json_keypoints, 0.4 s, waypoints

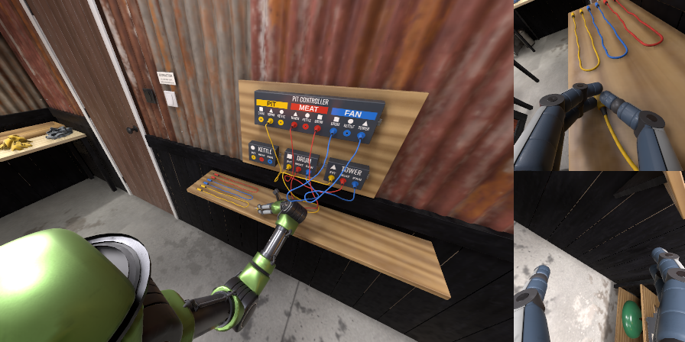R 383 -245 737, 85 -24 -47, 23 -63 74, 126, tips 0 -75 146, 12 74 147, -12 74 147. L 655 298 880, 5 86 -50, 91 -24 -32, 0, tips 0 9 144, 12 -4 145, -12 -9 146. Base. Head 27 34. Camera 110 40 1515, 73 38 -57, 46 -89 0
{"right": {"points": [280.8, -215.6, 793.6, 366.0, -198.7, 683.2, 399.3, -291.0, 791.5], "thumb": [0.0, -74.9, 145.6], "index": [11.5, 73.7, 146.7], "middle": [-11.5, 73.7, 146.7]}, "left": {"points": [649.1, 194.8, 940.4, 664.3, 296.1, 877.1, 646.0, 300.9, 883.5], "thumb": [0.0, 9.2, 143.9], "index": [11.5, -4.5, 144.7], "middle": [-11.5, -9.2, 146.5]}, "base": [0.0, 0.0, 0.000], "head": [0.478, 0.600]}

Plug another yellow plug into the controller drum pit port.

{"right": {"points": [280.9, -215.3, 793.6, 366.2, -198.6, 683.2, 399.4, -290.7, 791.6], "thumb": [0.0, -74.8, 145.6], "index": [11.5, 73.6, 146.8], "middle": [-11.5, 73.6, 146.8]}, "left": {"points": [629.4, 205.2, 938.0, 658.6, 303.8, 875.4, 641.1, 311.1, 881.9], "thumb": [0.0, 6.2, 142.3], "index": [11.5, -5.0, 144.7], "middle": [-11.5, -3.4, 144.4]}}
